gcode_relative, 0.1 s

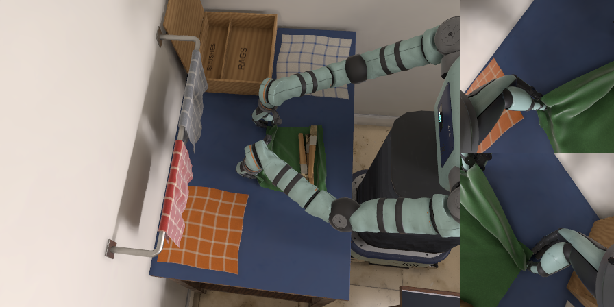R 573 -118 24, -43 0 -90, 90 0 -43, 16, tips 13 25 104, 18 54 105, 3 53 105. L 607 69 27, -38 0 -93, -93 0 38, 0, tips 13 -36 106, 20 -43 106, 3 -37 105. Base. Camera 506 538 1364, 13 -37 -92, -99 -12 -9

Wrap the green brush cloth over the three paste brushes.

T1 G91 G1 X1.6 Y-0.4 Z0.1 A0.0 B0.0 C0.0 S17.0
T2 G91 G1 X1.3 Y1.0 Z-0.3 A0.0 B-0.3 C0.0 S0.6
